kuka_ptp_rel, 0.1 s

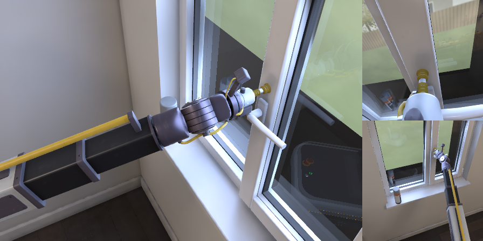R joints 60 107 116 133 48 -24 -45, 535 -738 508, 73 -68 1, -68 -73 0, 40. Torso joints 674. Camera -152 -732 1010, 70 21 -68, 29 -96 0

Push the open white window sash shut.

PTP_REL {A1 -0.05, A2 -0.05, A3 1.5, A4 1.4, A5 -0.09, A6 0.07, A7 0.08}
